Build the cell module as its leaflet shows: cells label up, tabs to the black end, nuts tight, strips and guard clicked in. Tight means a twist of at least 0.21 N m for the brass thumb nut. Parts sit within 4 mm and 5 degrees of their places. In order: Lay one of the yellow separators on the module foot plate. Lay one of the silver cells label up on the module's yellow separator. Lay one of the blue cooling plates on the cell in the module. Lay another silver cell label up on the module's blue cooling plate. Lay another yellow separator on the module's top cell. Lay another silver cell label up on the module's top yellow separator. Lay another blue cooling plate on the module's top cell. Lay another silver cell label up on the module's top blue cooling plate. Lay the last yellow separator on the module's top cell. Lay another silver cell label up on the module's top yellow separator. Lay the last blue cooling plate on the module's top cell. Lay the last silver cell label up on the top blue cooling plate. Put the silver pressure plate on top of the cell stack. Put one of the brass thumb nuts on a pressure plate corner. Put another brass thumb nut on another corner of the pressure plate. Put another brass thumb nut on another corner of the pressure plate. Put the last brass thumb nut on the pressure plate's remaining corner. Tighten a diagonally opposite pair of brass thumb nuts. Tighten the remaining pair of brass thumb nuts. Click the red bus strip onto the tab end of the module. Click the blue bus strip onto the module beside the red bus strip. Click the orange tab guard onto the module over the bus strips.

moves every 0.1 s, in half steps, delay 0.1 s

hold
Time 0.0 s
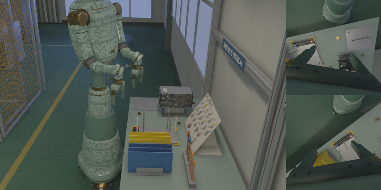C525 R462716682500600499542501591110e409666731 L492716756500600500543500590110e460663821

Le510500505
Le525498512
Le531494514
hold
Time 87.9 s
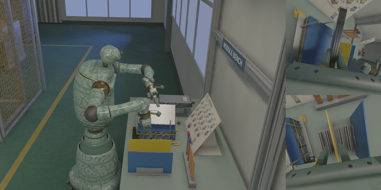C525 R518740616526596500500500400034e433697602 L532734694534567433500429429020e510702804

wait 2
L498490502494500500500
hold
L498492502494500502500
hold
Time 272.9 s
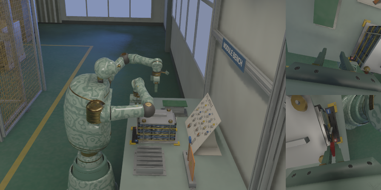C525 R496745697500600501400500501012e512703628 L529730758499600500499500400044e467676794

R500520500
hold
R500506500
R500494500
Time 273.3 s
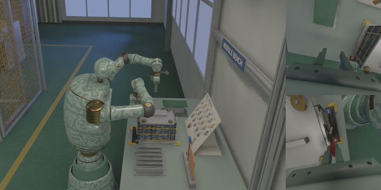C525 R496745697501600501400501501012e512703628 L529730758499600500500500400044e467677794

R500492500
hold
hold
hold
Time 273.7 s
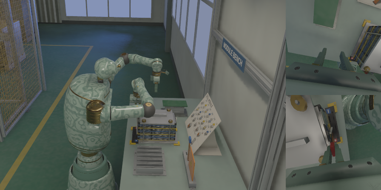C525 R496745697500600501400500501012e512703628 L529730758499600500499500400044e467676794

R498492500500500500517
hold
hold
hold
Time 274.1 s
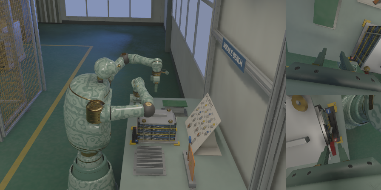C525 R496744697500600501400500501029e512702628 L529730758499600500500500400044e467676794

R500496498
R500472498
R507448490
R529452460
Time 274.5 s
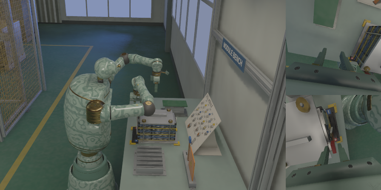C525 R497738696500600501400500501029e512698627 L529730758499600500499500400044e467676794

R551470425
R566484406
R568490404
R566492406
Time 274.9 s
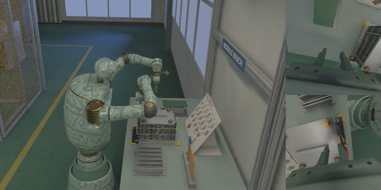C525 R510734678500600501400500501029e514695607 L529730758499600500499500400044e467677794

R566492404
R570492404
R570494404
R572494406498500500500
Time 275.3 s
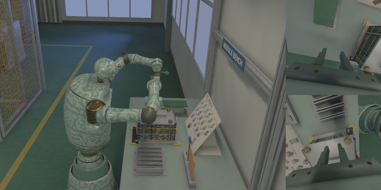C525 R526732658500600501400500501029e511692588 L529730758499600500499500400044e467676794

R576496411
R580498415498500500500
R584500415
R586502417
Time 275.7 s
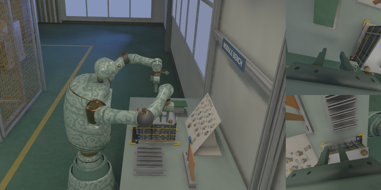C525 R543732639499600501400499501029e507689578 L529730758499600500500500400044e467676794

R585504419
R587504421
R587504421
R587504421
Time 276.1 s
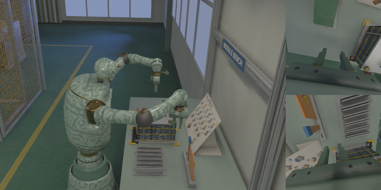C525 R563733621499600501400499501029e507688577 L529730758499600500500500400044e467676794

R583506425
R558524448
R532544472
R515552489
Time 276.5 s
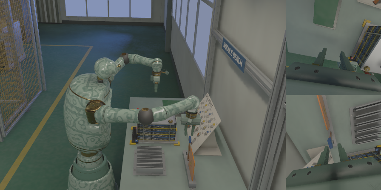C525 R576738610499600500400499501029e509690583 L529730758499600500499500400044e467676794

R504548496
R500528500
hold
R498500500
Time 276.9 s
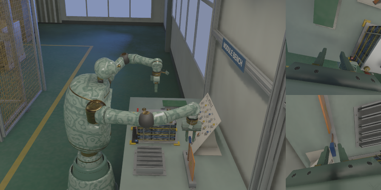C525 R577745609500600500400500501029e509694583 L529730758499600500499500400044e467676794

R498500500
R498500500500500500472
hold
hold
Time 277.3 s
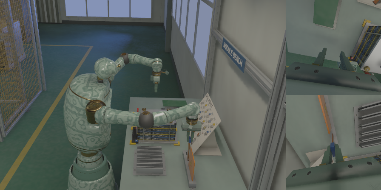C525 R577745609500600500400500501012e509694582 L529730758499600500500500400044e467676794

hold
R498494500
R498474500
R496448502
R488432505500498500500
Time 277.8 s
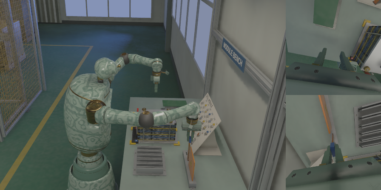C525 R577741609500600500400500501012e509691583 L530730758499600500499500400044e467676794

R473432512
R442456528500496502500
R411482540500492500500
R397492545502490500500
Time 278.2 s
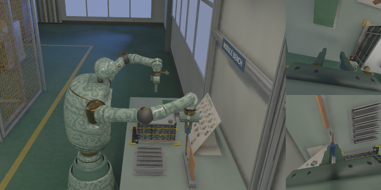C525 R568730614500600499400500498012e505686575 L529730758499600500499500400044e467676794

R395494547502490502500e477514454
R395494549500490502500
R397494549500492502500
R395496549502492502500
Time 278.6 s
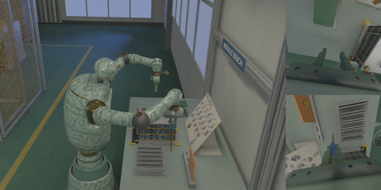C525 R545729624501600499400501491012e501688567 L529730758499600500499500400044e467676794

R397496547502490502500
R397494547500490502500
R397494549500492502500
R396494551500492502500
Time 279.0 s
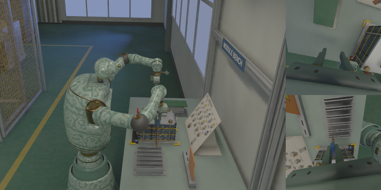C525 R522729634501600500401501484012e501690567 L529730758499600500500500400044e467676794

R394494551500490502500
R398496554500492502500
R404498560502496502500
R421502575502506502500
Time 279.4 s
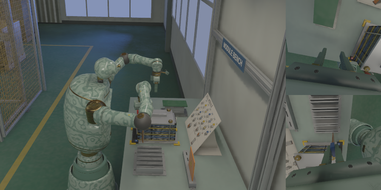C525 R500728645500600499402500479012e507691578 L529730758499600500499500400044e467676794

R444508593500514500500
R469514602500522500500
R489520602502528500500
R507528579504522500500
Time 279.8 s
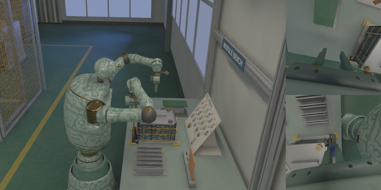C525 R490730664500600499400500491012e514694602 L529730758499600500500500400044e467676794

R519536551504514500500
R524536528
R523532514
R514518507
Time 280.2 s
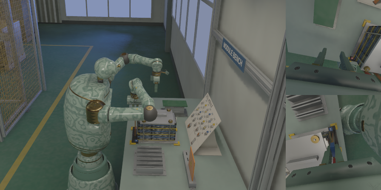C525 R493738674500600500400500500012e514699606 L529730758499600500499500400044e467676794

R506504502
R500498500
hold
hold
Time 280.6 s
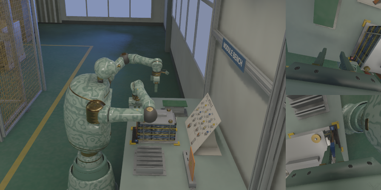C525 R495740675500600501400500500012e514699606 L529730758499600500499500400044e467676794

R502500498498502500500
R506502498
R504502498
R500502498
R498504500
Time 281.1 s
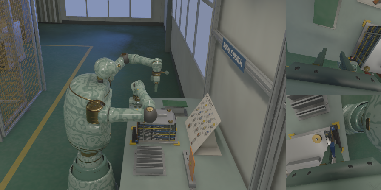C525 R496741675500600500400500501012e514699606 L529730758499600500500500400044e467676794

R498504500
R498506500
R498506500
R500506500
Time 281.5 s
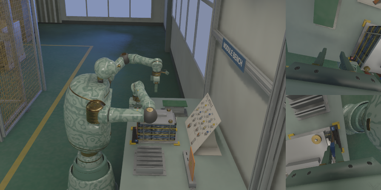C525 R496742675500600500400500501012e514701606 L529730758499600500499500400044e467676794

R500506500
hold
hold
hold
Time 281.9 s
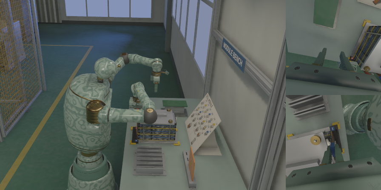C525 R496744675500600500400500501012e514701606 L529730758499600500499500400044e467676794

R498506500
R498516500
R500518500
R500520500
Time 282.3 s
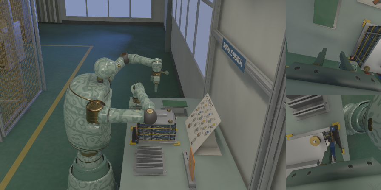C525 R496745674500600500400500501012e514702606 L529729758500600500499500400044e467676794

hold
hold
R500508500
R500496500
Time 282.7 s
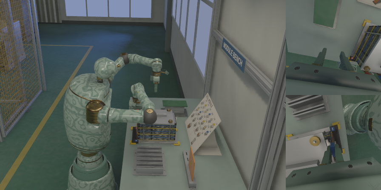C525 R496745674500600500400500501012e514702606 L529730758499600500500500400044e467677794

R500494500
hold
hold
hold
R500494500500500500517
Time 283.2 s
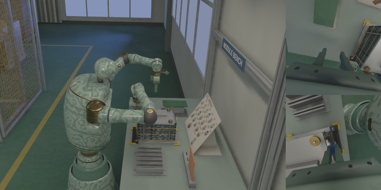C525 R496745674500600500400500501012e514702606 L529730758499600500499500400044e467676794

hold
hold
hold
R498496500
